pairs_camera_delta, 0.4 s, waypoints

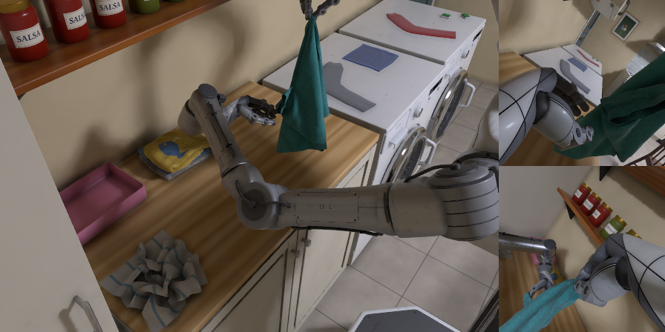R 156 -365 1024, -27 69 67, -96 -16 -23, 0, tips 19 50 131, 18 62 135, 6 57 135, -11 54 132. L 63 -139 1218, 93 34 16, -12 66 -74, 25, tips 16 -32 133, 25 -72 135, 6 -74 135, -11 -76 131. Base. Camera 915, 0 -75 -67

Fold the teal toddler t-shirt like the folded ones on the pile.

R: position x=+0 y=+0 z=+0 thumb thumb_x=+3 thumb_y=+28 thumb_z=-16 index index_x=+3 index_y=-22 index_z=-10 middle middle_x=+0 middle_y=-9 middle_z=-4 ring ring_x=+0 ring_y=+0 ring_z=+0 | L: position x=+22 y=+11 z=-12 rotation rx=+0.0 ry=+0.9 rz=-0.9 grip=+7 thumb thumb_x=-1 thumb_y=+5 thumb_z=+1 index index_x=+1 index_y=-2 index_z=+0 middle middle_x=+0 middle_y=-1 middle_z=+0 ring ring_x=+0 ring_y=+0 ring_z=+0 | base forward=+0 left=+0 turn_left=+0.0
